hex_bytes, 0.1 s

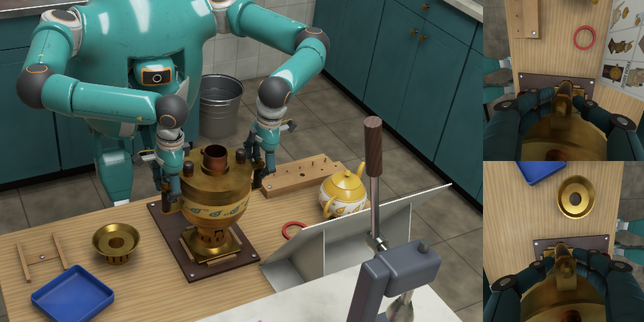R -106 929 1101, -5 99 10, -45 -11 89, 24, tips 0 -21 145, 12 20 146, -12 20 146. L 109 931 1209, -6 99 11, 44 13 -89, 24, tips 0 21 144, 12 -20 146, -12 -20 146. Base. Camera 1163, 4 60 80, 100 -7 0

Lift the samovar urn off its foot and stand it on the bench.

800800800800800800CF180083A8018007BA8058007BE805800800800800800800CF28007C07FA800833805800835805800800800
